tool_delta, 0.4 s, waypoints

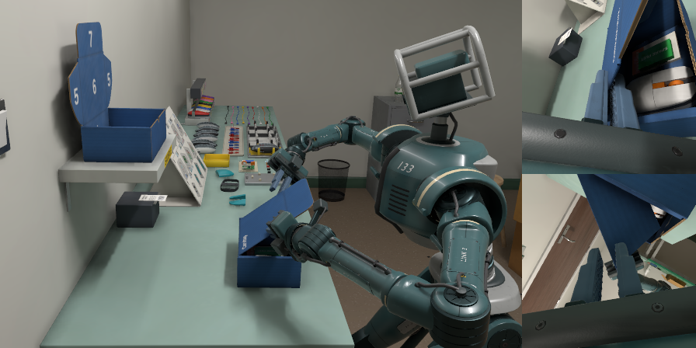R 56 466 1328, -34 42 -84, 75 66 2, 16. L 41 488 1097, -39 28 88, 60 80 2, 5. Base. Camera 627, 1 30 95, 100 -2 0

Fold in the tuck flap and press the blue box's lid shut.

R452480476467515544500 L498501500501500499495 B500500500
